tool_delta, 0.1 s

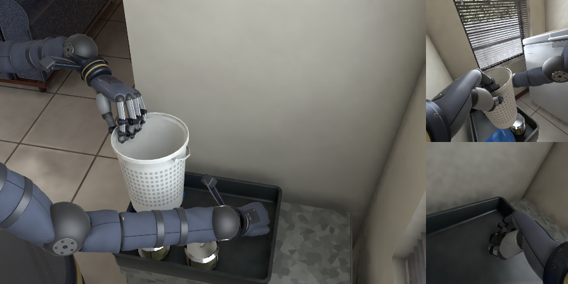R 79 960 695, -16 92 36, 90 -1 43, 20, tips 15 22 124, 16 72 125, 6 43 74, -10 40 66, -21 39 59. L -192 678 710, 15 78 -60, -77 47 42, 0, tips 15 -39 124, 22 -55 125, 4 -50 123, -12 -50 122, -26 -59 108. Camera 1408, 0 70 71, 100 0 0

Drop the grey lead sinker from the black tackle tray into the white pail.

R500500500500500500495t500504500i500496500m500500500r500500500l500500500 L500500500500500500500t492476489i498515493m500506496r500501499l499501500
